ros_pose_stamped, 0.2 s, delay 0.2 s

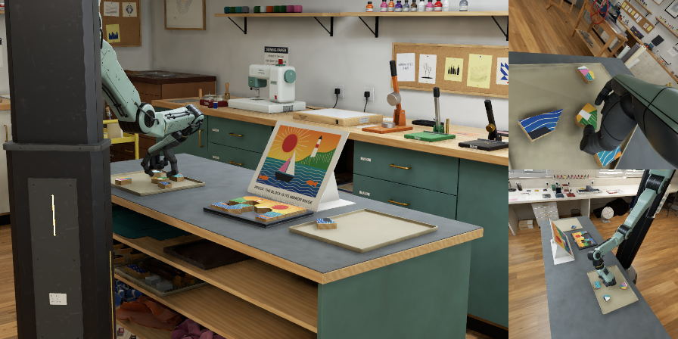R 667 -111 28, 0 0 -100, 27 96 0, 32, tips 21 21 132, 21 92 133, 8 52 89, -13 48 80. Base. Camera -2019 -658 599, 98 7 -20, 7 -100 0
pose: {position: {x: 0.6669, y: -0.1114, z: 0.0280}, orientation: {x: 0.134, y: 0.991, z: -0.001, w: 0.000}}
gripper: {position: 0.0319}
thumb: {thumb_x: 0.0214, thumb_y: 0.0209, thumb_z: 0.1316}
index: {index_x: 0.0214, index_y: 0.0915, index_z: 0.1332}
middle: {middle_x: 0.0080, middle_y: 0.0523, middle_z: 0.0894}
ring: {ring_x: -0.0135, ring_y: 0.0484, ring_z: 0.0796}
base: {forward: 0.0000, left: 0.0000, turn_left: 0.000}

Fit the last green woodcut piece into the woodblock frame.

pose: {position: {x: 0.6675, y: -0.1116, z: 0.0184}, orientation: {x: 0.134, y: 0.991, z: -0.001, w: 0.001}}
gripper: {position: 0.0314}
thumb: {thumb_x: 0.0215, thumb_y: 0.0210, thumb_z: 0.1316}
index: {index_x: 0.0214, index_y: 0.0915, index_z: 0.1333}
middle: {middle_x: 0.0080, middle_y: 0.0527, middle_z: 0.0891}
ring: {ring_x: -0.0134, ring_y: 0.0485, ring_z: 0.0790}
